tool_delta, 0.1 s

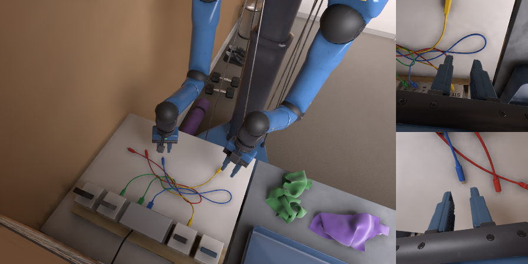R -113 838 503, -13 99 -3, -99 -13 -7, 28. L 136 773 379, -26 94 -23, 79 6 -61, 30. Base. Camera 1656, 2 82 57, 100 -3 0

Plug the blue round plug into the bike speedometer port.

R507501506502493497497 L500500500500500500500 B500500500
